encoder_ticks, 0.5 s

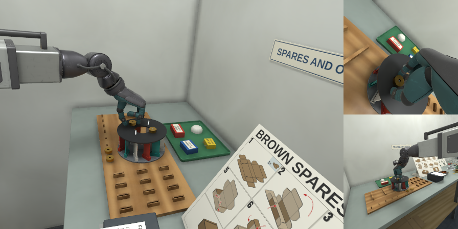R joints -5 85 70 -9 -50 15, 704 50 959, -1 -1 -100, 99 -11 -1, 12, tips 15 25 122, 15 70 123, 6 35 82, -8 31 76, -18 31 67. Torso joints 705. Base. Camera 439 -605 1335, 49 76 -43, 86 -50 9
1991,3020,70,1944,1477,2217,12,15,25,122,15,70,123,6,35,82,-8,31,76,-18,31,67,705,0,0,2048

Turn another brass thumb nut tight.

2104,3024,132,2440,1252,1265,0,15,33,121,16,62,122,6,36,86,-9,31,78,-18,33,71,705,0,0,2048
